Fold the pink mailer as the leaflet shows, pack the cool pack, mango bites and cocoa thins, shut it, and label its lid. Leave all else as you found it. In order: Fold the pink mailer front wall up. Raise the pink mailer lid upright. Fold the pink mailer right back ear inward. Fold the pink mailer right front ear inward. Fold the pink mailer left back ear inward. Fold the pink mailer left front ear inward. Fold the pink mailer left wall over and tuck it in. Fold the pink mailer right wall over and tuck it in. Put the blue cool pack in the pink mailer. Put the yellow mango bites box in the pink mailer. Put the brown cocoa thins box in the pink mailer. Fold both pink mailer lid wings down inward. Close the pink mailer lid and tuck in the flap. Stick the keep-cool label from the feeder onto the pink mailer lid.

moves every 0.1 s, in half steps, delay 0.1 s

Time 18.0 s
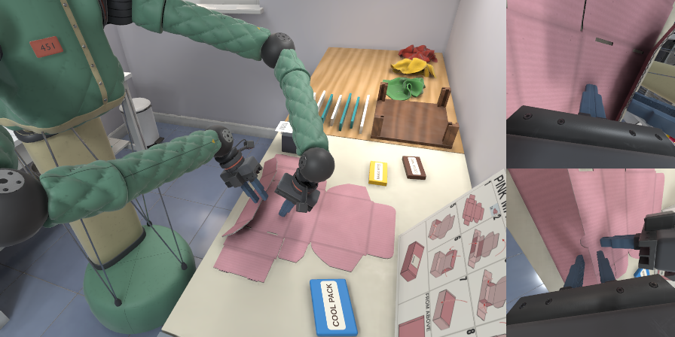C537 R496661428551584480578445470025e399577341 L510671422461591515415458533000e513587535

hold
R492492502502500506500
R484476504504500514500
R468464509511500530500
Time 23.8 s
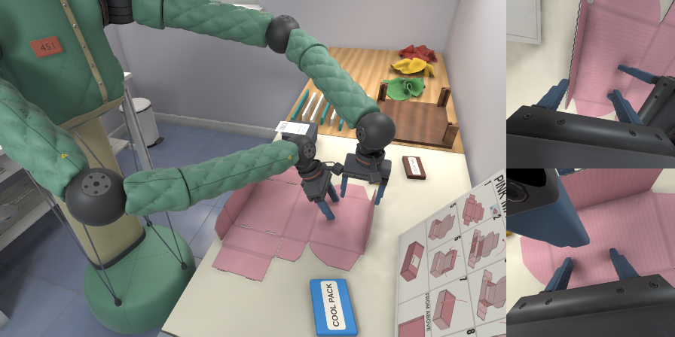C537 R549671423547587482464500407068e414602373 L564656418496600501407496535080e518572531

L557508476498500494530
L547534481498500492500
L526558489
L508566498e485534458
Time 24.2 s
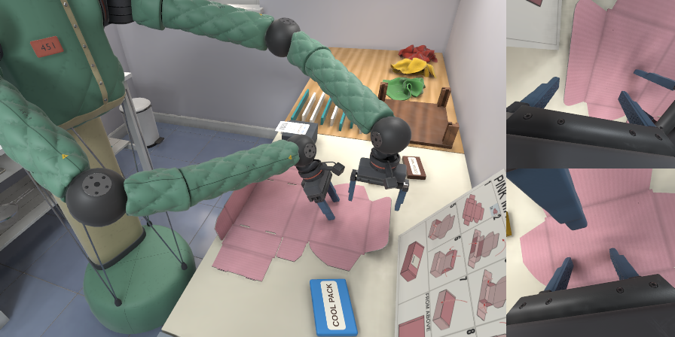C537 R549671423546587482464500407068e414602373 L573659414499600500407499536110e517573523

L498552500500500498480
L492526502
L486506504500500498460
L486490504500500500460
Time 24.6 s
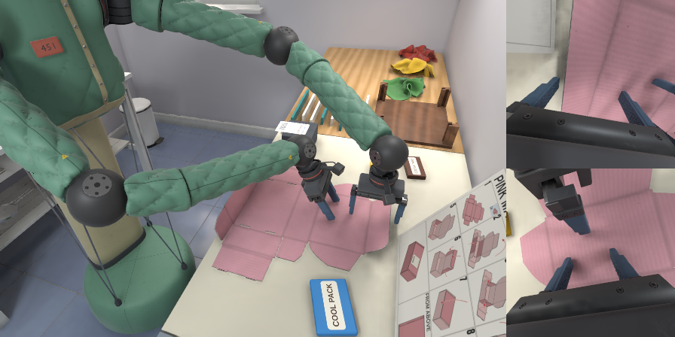C537 R549671423546587482464500407068e414602373 L574670414500600500407500536106e515578520

L488486504500500500460
L488490504500500500471
L492490502500500500465
L496490500
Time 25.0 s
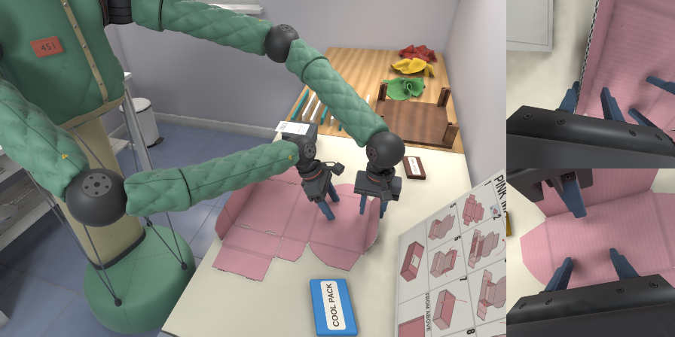C537 R549671423547587482464500407068e414602373 L572668414501600500407501536039e516577523

L496490498
hold
hold
L498494500500500500487
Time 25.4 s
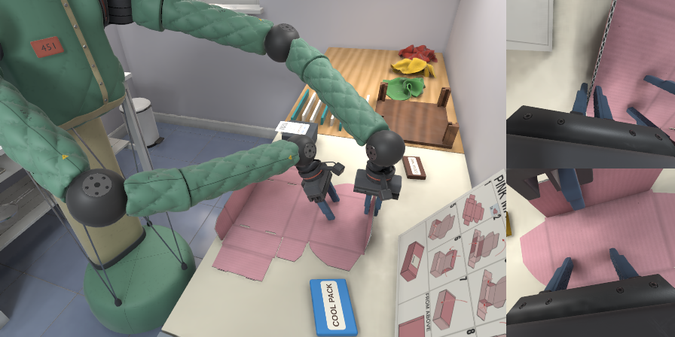C537 R549671423546587482464500407068e414602373 L572666414500600500407500536012e516577523

hold
L498496500
hold
R500518496
R498500496
R490482496
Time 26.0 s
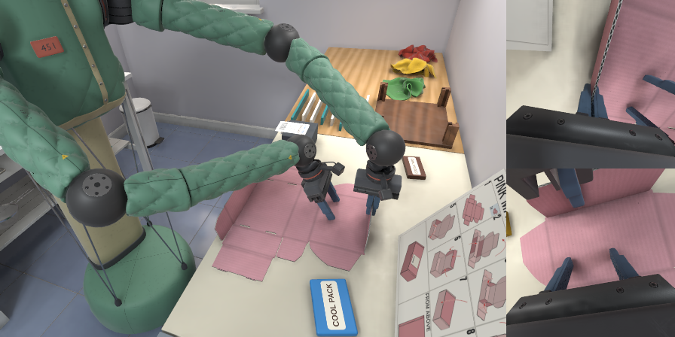C537 R549671423547587482464500407068e414602373 L572666415500600500407500536002e516577523

R452472495500500504500
R412472497502500506500e461502451
R386482493504500508500e448508441
R382488495504500510500e444510444
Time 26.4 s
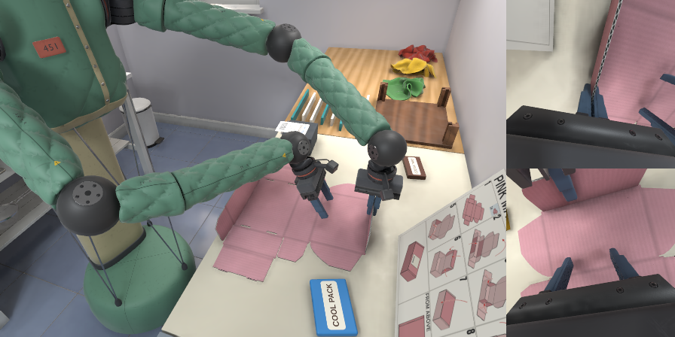C537 R541667423544588482464500407068e409602366 L573666414499600500407499536002e516576524

R384494495504498510500e445516452
R384496497504498512500e445512454
R384498497504500512500e443510456
R384496495502500510500e443510458
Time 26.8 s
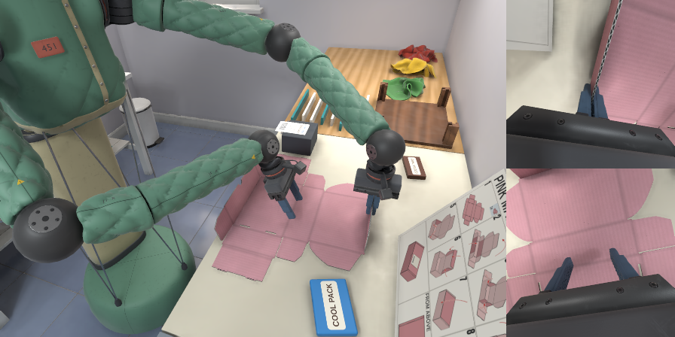C537 R518666421539591485464500407068e396604353 L572666414500600500407500536002e516576524

R390502495502500510500e443512462
R402508499502500510500e451512471
R432520502e468516487
R466528503e484516500
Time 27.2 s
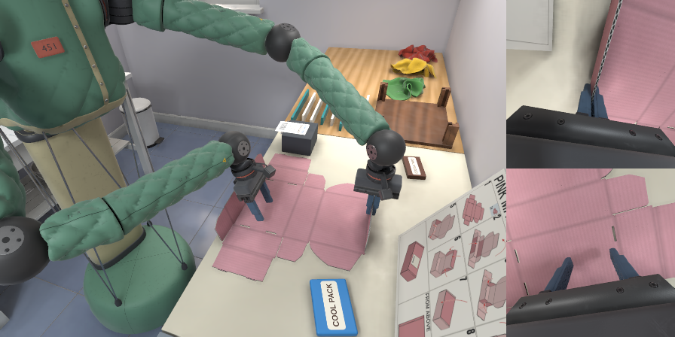C537 R496666421533593487464500407068e384606344 L572666414500600500407500536002e516576524

R484528504e494516506
R490520502e498510506
hold
R494508500
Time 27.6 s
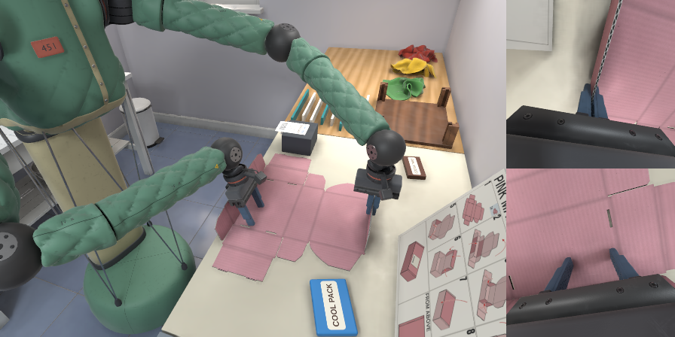C537 R492671421532594487464500407068e381608344 L572666415499600500407499536002e516576524

hold
hold
L496484500
L494468502
L490448504
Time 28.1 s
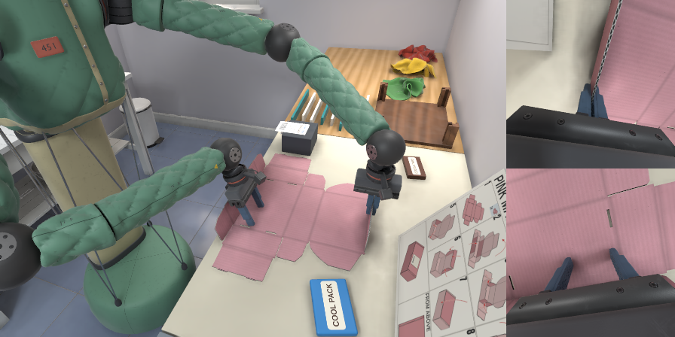C537 R492671421533594487464500407068e381608344 L572666415500600500407500536002e516576524

L488440506
L484434506e506476502
L482438507e506476500
L478436507e506478502
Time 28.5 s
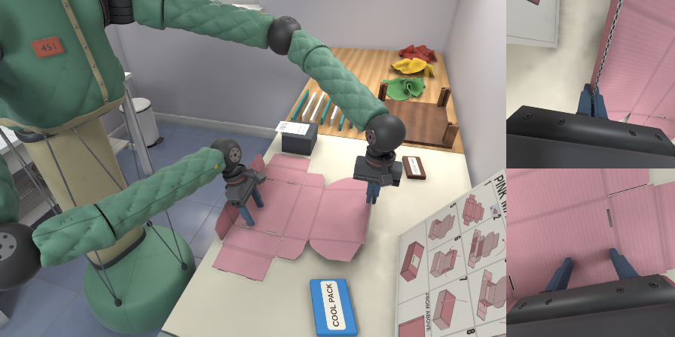C537 R492671421532594487464500407068e381608344 L571655416501600500407501536002e518571529

L474436509e506482504
L468434509
L460428513
L450426517
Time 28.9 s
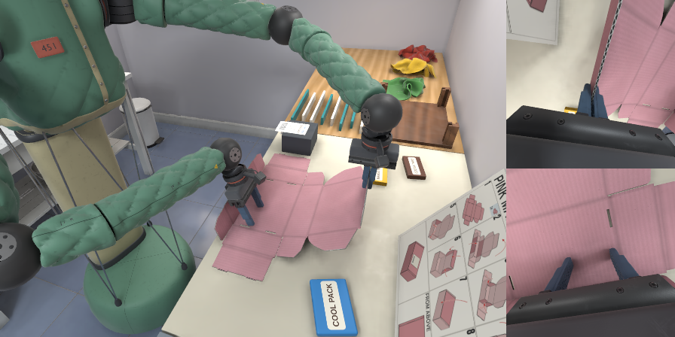C537 R491671421532594487464500407068e381608344 L565640418501600500407501536002e520564536

L441422520
L433428524e503476532
L425432526e503476530
L419440528e501482532
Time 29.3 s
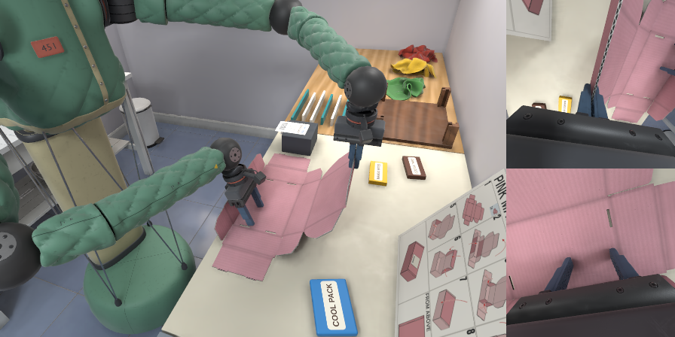C537 R491671421532594487464500407068e381608344 L554626422502600500407501535002e521557546

L415450530e499490532
L411460533e497496534
L409468533e497498530
L407478535e497498528
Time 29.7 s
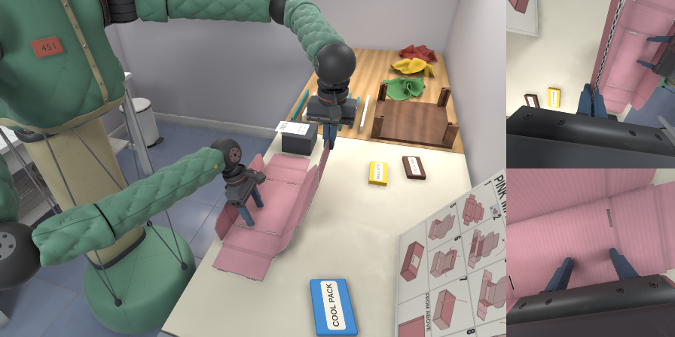C537 R491671421532594487464500407068e381608344 L539616428502600500407502536002e520554553

L405486535
L403496535498500500500
L405508535498500498500
L407518535496502492500
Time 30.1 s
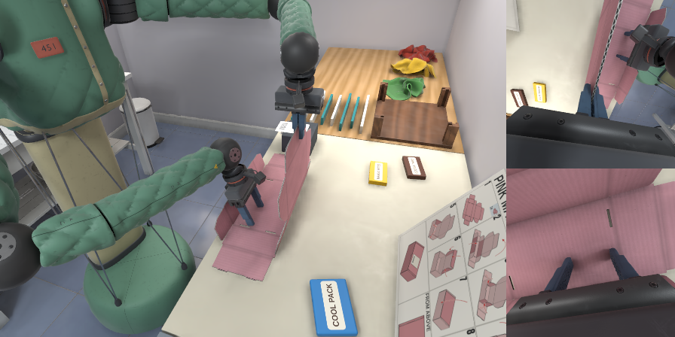C537 R491671421532594487464500407068e381608344 L518613436503600500406503535002e519554563

R496504498500500500500 L411524533494502488500
R494488494498500496500 L427524526494500488500e495512522
R489472482496500492500 L447522520494500490500
R479468451496500492500 L470514511
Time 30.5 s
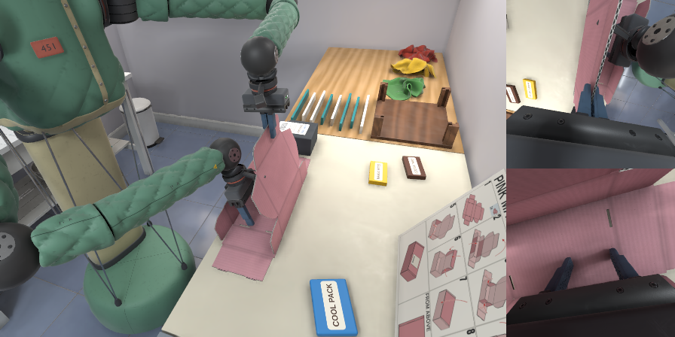C537 R491671421533593487464500407068e380608343 L503616441511599497407511535002e518555567

R466480421e445478452
R459486401502500500500e434472446
R459486399504500502489e430470446
R459478403508498504500e431468450
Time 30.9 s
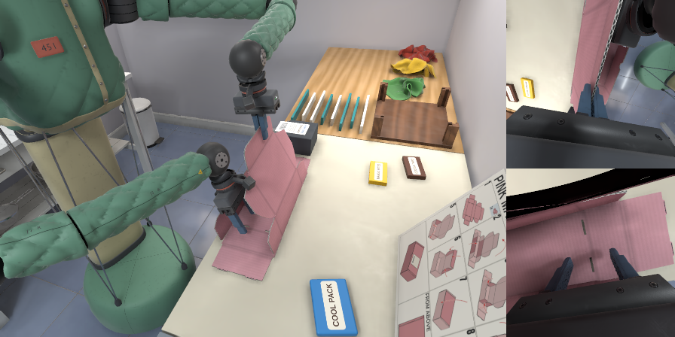C537 R485666405536592486464500407068e366602331 L499618443513599495407514535002e517556569

R457468409514498508476e431464452 L498502500
R458460415522496511500e431460454 L486510504498500496500
R460456419526496513491e437460460 L472520511496500492500
R466460435522496511500 L458530515494500488500
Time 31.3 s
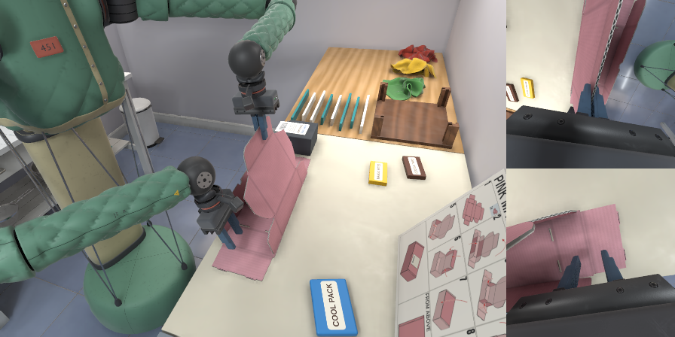C537 R476660386531595498466509406030e350594321 L498619443515599495408516535002e517556569

R475466453516498508500 L450536517494500486500
R487482478510500506500 L450542517494502486500
R496492492504500502500 L451546519494502486500
L452546517494500486500
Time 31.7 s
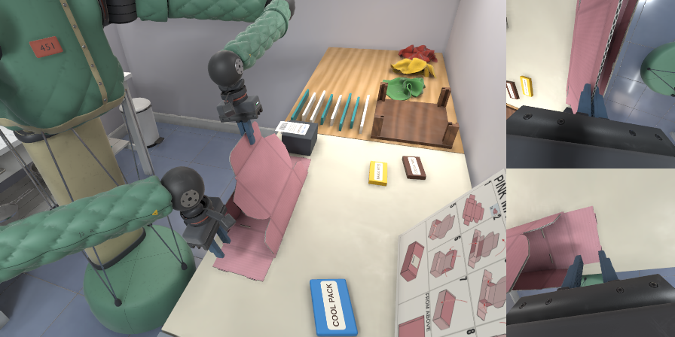C537 R472654378525596509466517408030e345590318 L488626447525596491410527534002e516562571

L452548517494500486500
L456550515494500486500
L460554513494500486500
L466548511496500488500e496534484
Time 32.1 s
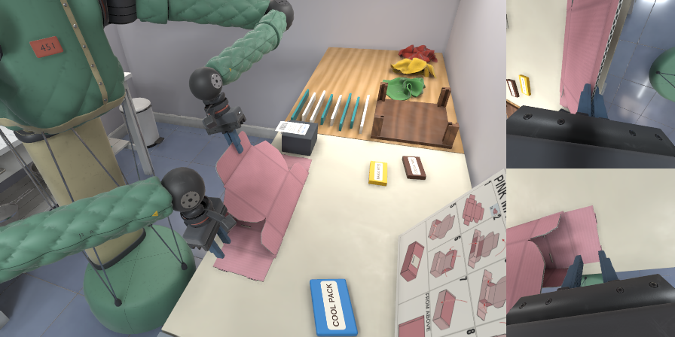C537 R473654378526596509466517407030e345590318 L480635450534593487413537533002e515568570

L472538509496500492500e498524488
L484520506498500496500
L494504502
L506484498502500506500
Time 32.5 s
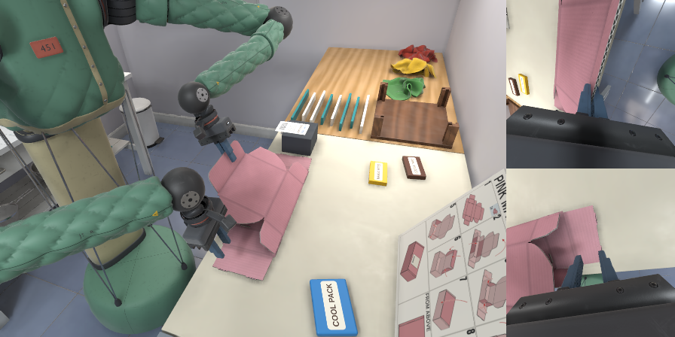C537 R472654378526596508466517407030e345591318 L475643452542589484416545532002e514573568

L520466491504500512500
L536444485507500518500
R498498500500498500497 L547432481509500520500
R508496496500488498500 L559428476509500522500
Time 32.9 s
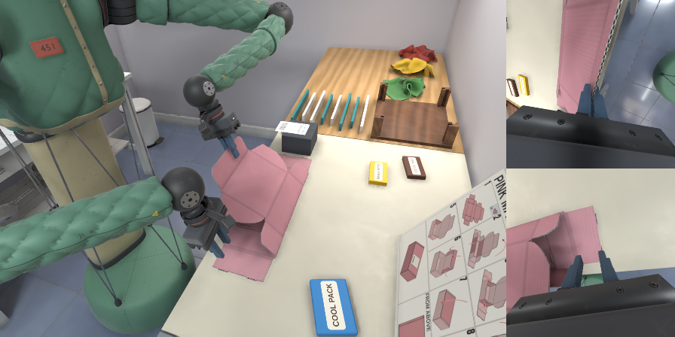C537 R472654378526596508466517407030e345591318 L479637451535593486414538533002e515568569

R518494489500476494500 L565432474509500522500
R532490483498458492493 L573436472509500524500e510456492
R539488477498446488485 L575444472509498522500
R545484477498440488500 L579452470509498522500
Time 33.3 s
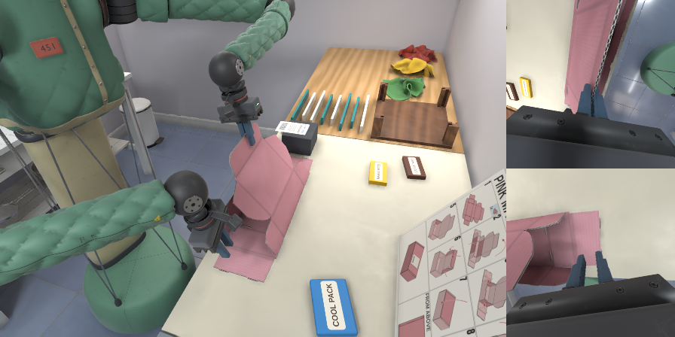C537 R476654376527596512483517403020e346589318 L492623445520598492409521535002e517559570

R545484477498440486496e534486505 L579462470509500522525
R545484481498440486500e540486507 L569474474507500518500
R545486481498438486495 L553478480504500512538
R548488489498438486500 L536458485502500506500
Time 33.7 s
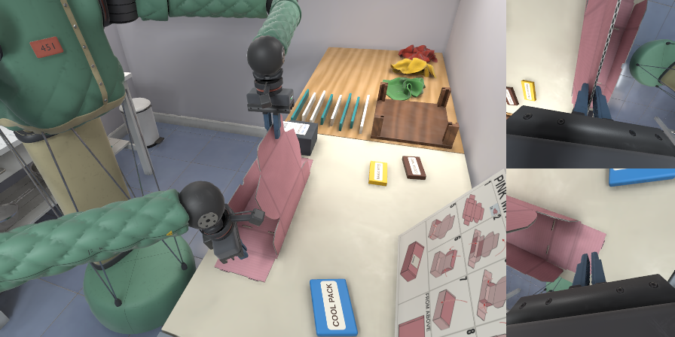C537 R486651371528593523526515405006e351586318 L508615439505600498407505536021e518554566

R550490497498438486500 L524432489502500504500
R552494505498440486500 L506416498
R556496510498438486500 L486420504498500500512
R560498516496438486500e585506542 L462468517488500504500e497496524
